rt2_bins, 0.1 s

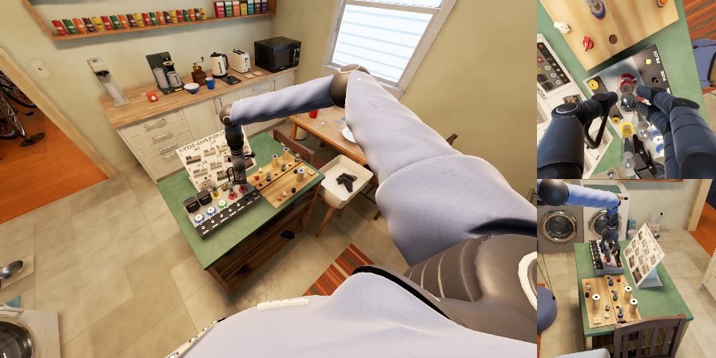R 804 -64 1006, -2 0 -100, -99 11 2, 28, tips 0 -26 176, 15 25 178, -15 24 178. Base. Head -17 49. Camera 150 -13 1736, 62 -20 -76, -29 -96 1

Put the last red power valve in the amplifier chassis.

0 128 128 126 128 128 128 234 128 128 128 128 128 128 128 128 128 128 128 128 128 128
